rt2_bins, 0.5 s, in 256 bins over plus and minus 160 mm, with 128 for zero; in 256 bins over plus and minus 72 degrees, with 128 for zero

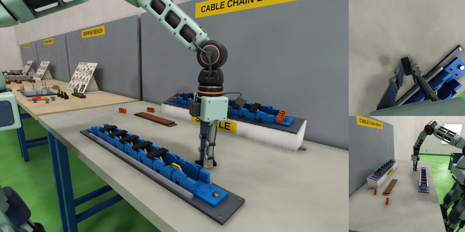R 466 -377 22, 1 0 -100, -54 -84 0, 22. Base. Camera 39 -666 282, 69 68 -26, 70 -71 2

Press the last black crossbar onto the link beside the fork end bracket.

0 126 128 147 128 128 130 255 128 128 128
